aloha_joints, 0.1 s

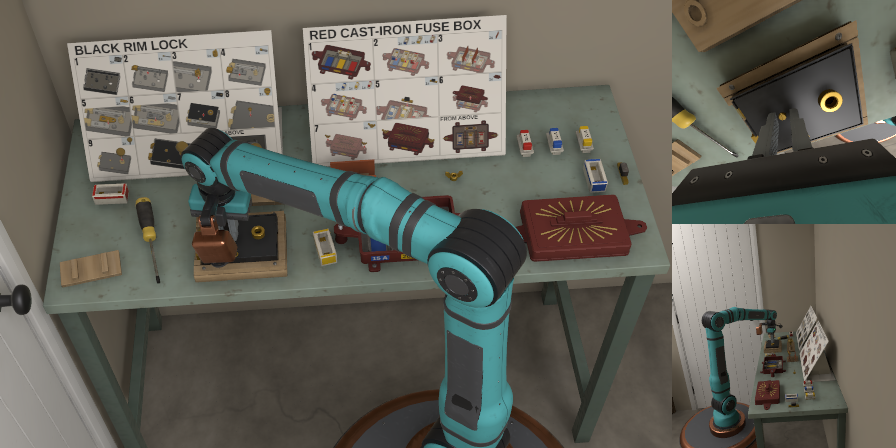R joints -73 -2 107 0 75 -118, 230 544 60, 0 0 -100, 19 -98 0, 17. Camera -770 -70 1521, 58 22 -78, 31 -95 -4
[-1.271, -0.031, 1.868, -0.002, 1.304, -2.057, 0.16]

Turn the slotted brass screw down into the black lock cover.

[-1.270, -0.030, 1.868, -0.002, 1.304, -2.520, 0.16]
